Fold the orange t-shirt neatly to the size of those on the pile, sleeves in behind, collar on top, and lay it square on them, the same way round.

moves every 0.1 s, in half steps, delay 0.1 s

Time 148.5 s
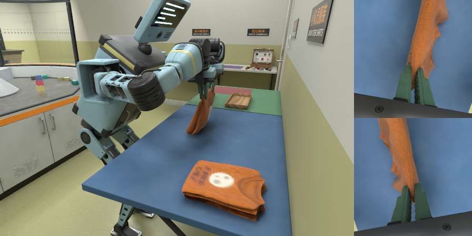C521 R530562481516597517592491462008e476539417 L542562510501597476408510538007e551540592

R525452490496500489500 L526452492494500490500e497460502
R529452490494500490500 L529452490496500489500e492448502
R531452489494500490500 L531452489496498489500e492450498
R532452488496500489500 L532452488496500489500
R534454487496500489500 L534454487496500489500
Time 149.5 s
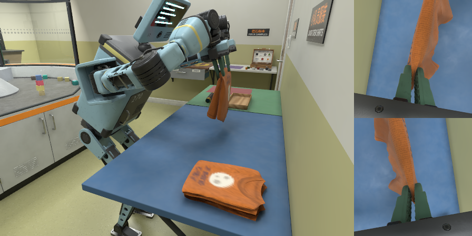C521 R548537475536593510588469464008e480526424 L559537504520593468412532536007e548524589

R517482493496500493500 L518482494
R508492498 L510490497
L503498498499498498500
hold
hold
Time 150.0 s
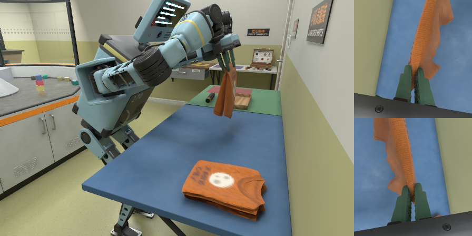C521 R550534474539592508587466465008e480524425 L562534503523592467413535535007e548523588

hold
hold
hold
hold
hold
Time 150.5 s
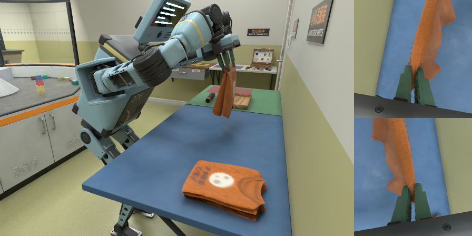C521 R550534474539592508587466465008e480524425 L562534503523591467413535535007e548523588

hold
hold
hold
hold
hold
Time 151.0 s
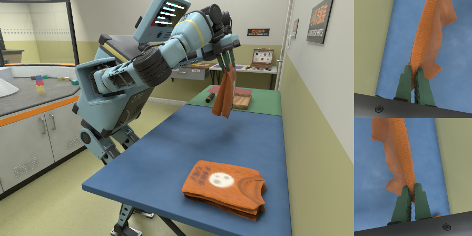C521 R550534474539592508587466465008e480524425 L562534503523591467413535535007e548523588

hold
hold
hold
hold
B500498500
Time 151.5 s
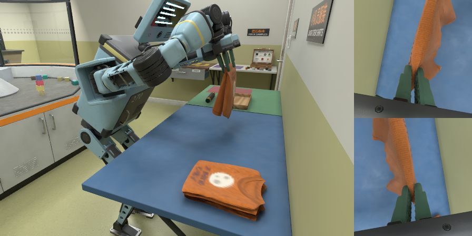C521 R550534474539592508587466465008e480524425 L562534503523591467413535535007e548523588

B500495500
B500492500
B500489500
B501486500
B501483500
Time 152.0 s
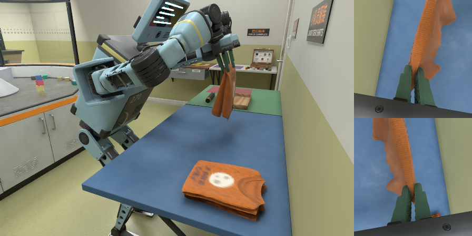C521 R548534469539592508587466465008e479524420 L560534498523591467413535535007e546523584

R501500497 B501480500
B500477500
B501474500
B501472500
B501470500
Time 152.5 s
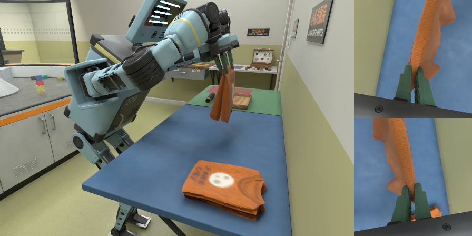C521 R544534458539592508587466465008e474524408 L556534487523591467413535535007e542523572

B501468500
B501466501
B501465501
B501464500
B502462500
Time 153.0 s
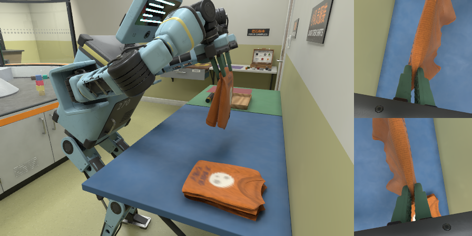C521 R538534441539592508587466465008e468524391 L550534469523591467413535535007e536523555

B502461500
B501461500
B501460500
B501460500
B502461500
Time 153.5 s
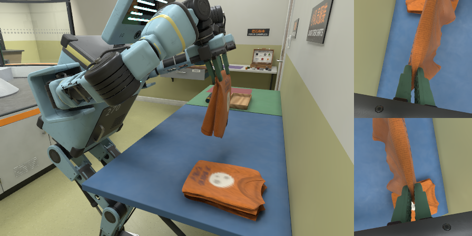C521 R531534421539592508587466465008e461524371 L542534449523591467413535535007e528523534

B502461500
B502461501
B501462501
B501464500
B501466500
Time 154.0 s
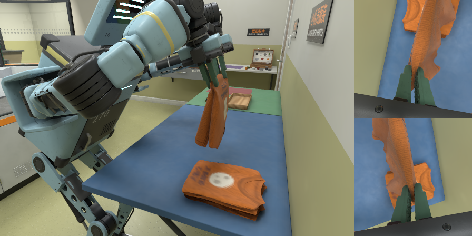C521 R523534399539592508587466465008e455524351 L535534428523591467413535535007e522523515

B501467500
B501469500
B501471500
B501473500
B501475500
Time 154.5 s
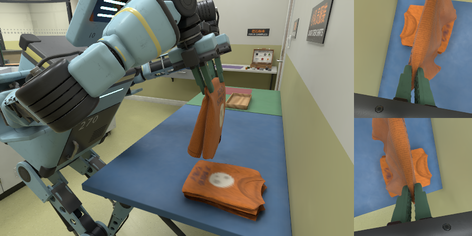C521 R519534386539592508587466465008e449524336 L530534414523591467413535535007e516523500

B501478500
B501481500
B500484500
B500487500
B500490500
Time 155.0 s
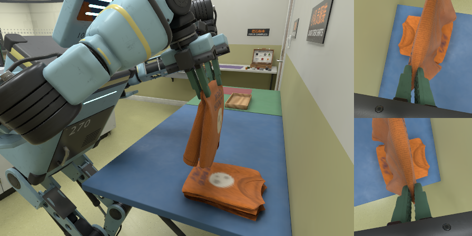C521 R515534376539592508587466465008e446524327 L527534405523592467413535535007e513523490

B501493500
hold
hold
hold
hold
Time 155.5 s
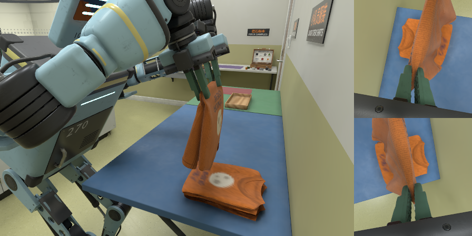C521 R515534375539592508587466465008e445524325 L527534404523591467413535535007e513523489

hold
hold
hold
hold
hold
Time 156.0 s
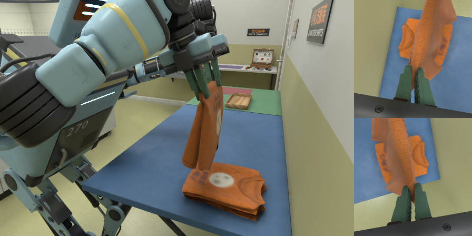C521 R515534375539592508587466465008e445524325 L527534404523591467413535535007e512523489

hold
hold
hold
hold
hold
hold
